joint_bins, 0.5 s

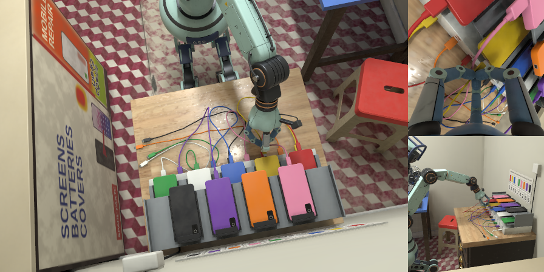R joints -16 15 81 -25 44 95, 642 102 84, 52 -11 -85, 30 -90 30, 1, tips 0 -10 133, 7 3 132, -6 4 134. Torso joints 60. Base. Camera 867 -41 1054, -28 -2 -96, 17 98 -7

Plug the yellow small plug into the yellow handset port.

128 131 123 129 130 126 0 128 128 128 128 128 128 128 128 128 128 128 128 128
